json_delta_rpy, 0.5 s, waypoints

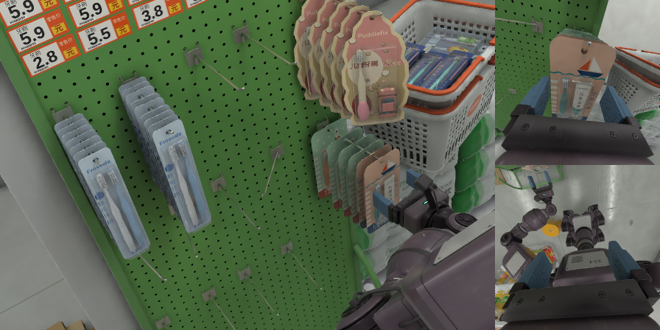R 388 7 1355, 0 0 -100, 0 -100 0, 94. L 560 195 839, 100 4 1, 4 -100 0, 84. Camera -130 787 1721, 71 -29 -64, -51 -84 -18

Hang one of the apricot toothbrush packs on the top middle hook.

{"right": {"position": {"x": 0.2, "y": -0.1, "z": 0.1}}, "left": {"position": {"x": 24.2, "y": 0.5, "z": 0.6}, "rotation": {"roll": 0.0, "pitch": 0.1, "yaw": 0.0}}}
